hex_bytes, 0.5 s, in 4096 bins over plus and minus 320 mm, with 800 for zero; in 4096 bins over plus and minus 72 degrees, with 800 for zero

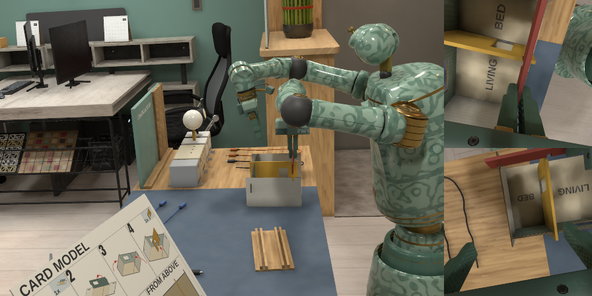R 95 548 1883, 25 97 -3, -7 -2 -100, 110. L 201 603 1769, -1 100 -5, 99 1 -13, 4. Base. Camera 740, -2 30 95, 100 6 0

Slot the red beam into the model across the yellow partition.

80080080080080080000080B80381E7F4806800FFF800800800
